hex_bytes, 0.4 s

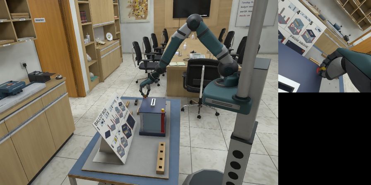R 20 585 1253, 0 100 0, -94 0 34, 10, tips 16 34 125, 21 59 125, 4 60 126. Base. Camera 807, -2 41 91, 100 4 0

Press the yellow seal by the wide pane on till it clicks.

8008017A1800800800FFF800800800800800800800800800800800800
